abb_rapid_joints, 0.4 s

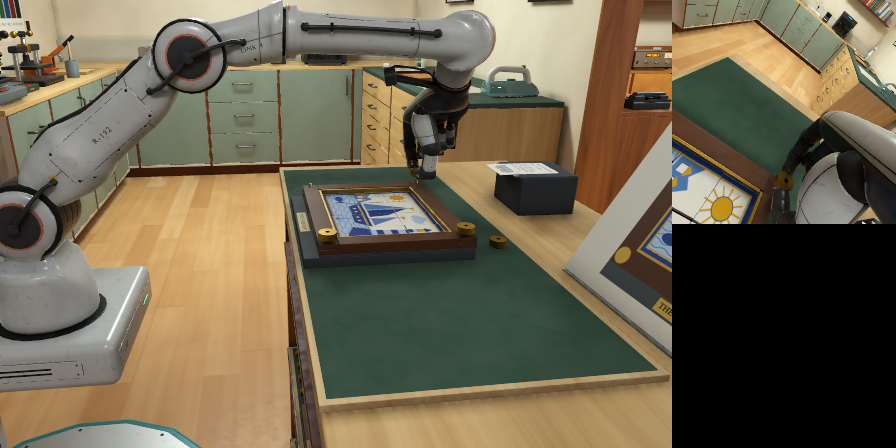R joints 0 42 51 3 106 -126, 719 130 57, 1 0 -100, 0 100 0, 8, tips 25 46 154, 26 88 156, 9 64 89, -15 61 80, -31 59 73. Torso joints 330. Base. Camera 427 -855 346, 12 93 -36, 99 -13 1
MoveAbsJ [0.3,41.9,50.5,3.3,106.3,-125.5], vmax, fine, tool0;
g_MoveTo 8.3;
Set_thumb [25.2,46.2,153.7];
Set_index [25.8,87.6,155.8];
Set_middle [9.3,64.0,89.0];
Set_ring [-14.5,60.7,79.6];
Set_little [-31.1,59.3,72.6];
Set_torso [330.0];
Set_base [0.0,0.0,0.0];

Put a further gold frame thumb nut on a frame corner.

MoveAbsJ [0.4,41.4,52.9,4.3,104.3,-125.8], vmax, fine, tool0;
g_MoveTo 0.0;
Set_thumb [27.7,61.4,147.7];
Set_index [28.0,72.8,149.2];
Set_middle [9.4,64.1,89.0];
Set_ring [-14.9,61.2,79.2];
Set_little [-30.4,59.2,72.6];
